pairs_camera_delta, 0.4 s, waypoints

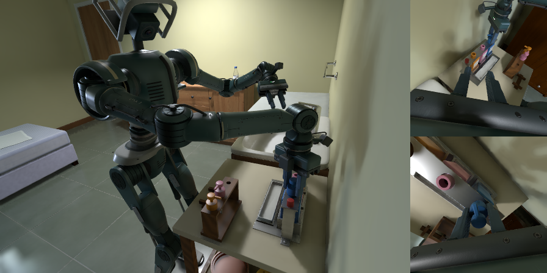R 248 144 604, 9 91 41, 45 33 -83, 32. L 283 -120 831, 8 84 -54, -100 10 1, 30. Base. Camera 546, -8 -91 -42

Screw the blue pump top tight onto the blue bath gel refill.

R: position x=+0 y=+1 z=+0 rotation rx=+4.3 ry=+46.0 rz=+21.2 grip=-6 | L: position x=+0 y=+0 z=+0 rotation rx=+0.1 ry=-0.1 rz=+0.0 | base forward=+0 left=+0 turn_left=+0.0
